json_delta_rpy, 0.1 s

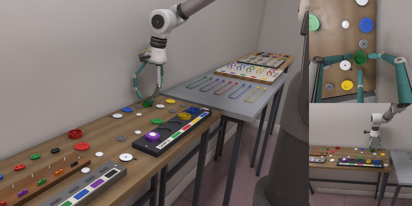R 564 -449 34, 14 0 -99, 83 -54 12, 50, tips 0 -31 200, 27 16 199, -27 16 199. Base. Camera 21 338 374, 51 -78 -35, -82 -56 6

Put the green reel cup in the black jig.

{"arm": {"position": {"x": -0.1, "y": -0.3, "z": -3.4}}}
